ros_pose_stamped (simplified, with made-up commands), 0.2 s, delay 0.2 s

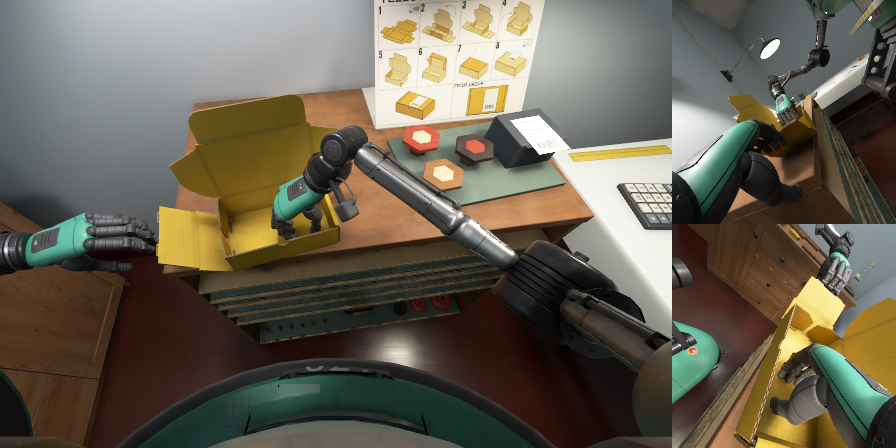R 400 70 849, 2 -8 -100, -18 98 -9, 29, tips 15 25 125, 21 68 126, 5 69 125, -12 69 121, -28 71 109. L 325 362 886, 19 -56 -81, -25 77 -59, 62, tips 15 -9 125, 21 -86 126, 4 -87 125, -13 -87 122, -28 -90 109. Base. Head 0 54. Camera 95 0 1359, 54 0 -84, 0 -100 0
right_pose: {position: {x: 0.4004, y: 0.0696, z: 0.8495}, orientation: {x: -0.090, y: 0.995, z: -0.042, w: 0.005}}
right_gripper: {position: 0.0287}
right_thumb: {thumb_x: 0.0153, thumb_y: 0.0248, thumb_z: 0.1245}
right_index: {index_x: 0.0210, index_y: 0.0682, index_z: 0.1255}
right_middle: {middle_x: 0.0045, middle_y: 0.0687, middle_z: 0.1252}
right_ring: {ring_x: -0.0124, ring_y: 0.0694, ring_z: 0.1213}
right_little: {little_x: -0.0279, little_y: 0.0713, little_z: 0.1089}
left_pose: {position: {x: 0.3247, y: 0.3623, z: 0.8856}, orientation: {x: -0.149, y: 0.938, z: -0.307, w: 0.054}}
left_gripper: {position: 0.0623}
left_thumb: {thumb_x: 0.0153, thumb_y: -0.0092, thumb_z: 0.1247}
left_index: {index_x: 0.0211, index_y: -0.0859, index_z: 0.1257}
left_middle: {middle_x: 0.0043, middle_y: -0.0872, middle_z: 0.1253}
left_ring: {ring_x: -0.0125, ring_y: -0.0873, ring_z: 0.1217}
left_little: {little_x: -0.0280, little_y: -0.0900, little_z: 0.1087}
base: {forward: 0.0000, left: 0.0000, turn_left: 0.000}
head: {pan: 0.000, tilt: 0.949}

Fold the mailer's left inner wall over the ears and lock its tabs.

right_pose: {position: {x: 0.4003, y: 0.0675, z: 0.8406}, orientation: {x: -0.090, y: 0.995, z: -0.051, w: 0.005}}
right_gripper: {position: 0.0345}
right_thumb: {thumb_x: 0.0152, thumb_y: 0.0246, thumb_z: 0.1246}
right_index: {index_x: 0.0215, index_y: 0.0798, index_z: 0.1272}
right_ring: {ring_x: -0.0123, ring_y: 0.0695, ring_z: 0.1213}
right_little: {little_x: -0.0278, little_y: 0.0719, little_z: 0.1089}
left_pose: {position: {x: 0.3470, y: 0.2960, z: 0.8961}, orientation: {x: -0.147, y: 0.928, z: -0.337, w: 0.057}}
left_gripper: {position: 0.0488}
left_thumb: {thumb_x: 0.0153, thumb_y: -0.0143, thumb_z: 0.1247}
left_index: {index_x: 0.0211, index_y: -0.0778, index_z: 0.1256}
left_middle: {middle_x: 0.0043, middle_y: -0.0784, middle_z: 0.1253}
left_ring: {ring_x: -0.0125, ring_y: -0.0788, ring_z: 0.1218}
left_little: {little_x: -0.0272, little_y: -0.0808, little_z: 0.1097}
